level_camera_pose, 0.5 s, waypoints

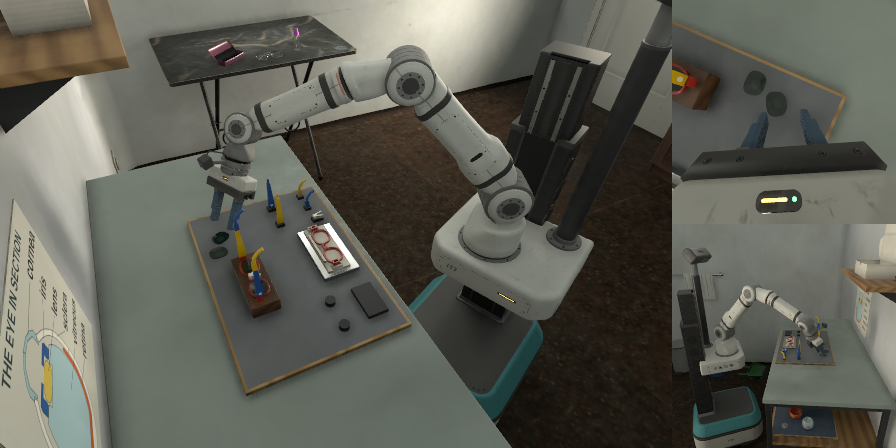R -265 697 791, -28 88 -38, -81 0 58, 46. Base. Camera 741, 0 67 74, 100 0 0
R434674448472588462419500558046 B500500500

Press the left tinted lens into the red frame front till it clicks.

R433674443471582450414500551046
